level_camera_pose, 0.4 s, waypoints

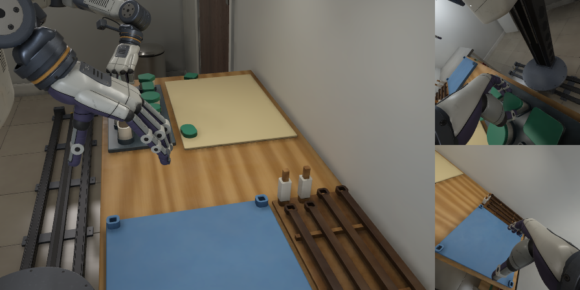R -136 309 500, 0 100 0, 98 0 21, 96, tips 15 -12 123, 21 106 124, 4 106 125, -13 107 122, -28 104 102. L -280 504 1141, 0 100 0, 29 0 96, 40, tips 15 -20 124, 24 -75 125, 6 -75 125, -10 -43 56, -22 -42 51. Base. Camera 582, 0 51 86, 100 1 0
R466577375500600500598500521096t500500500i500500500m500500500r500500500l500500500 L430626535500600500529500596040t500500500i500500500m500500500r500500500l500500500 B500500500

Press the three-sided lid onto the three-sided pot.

L430629535501600500530500595025t504460484i497522494m500521493r500501500l501500500
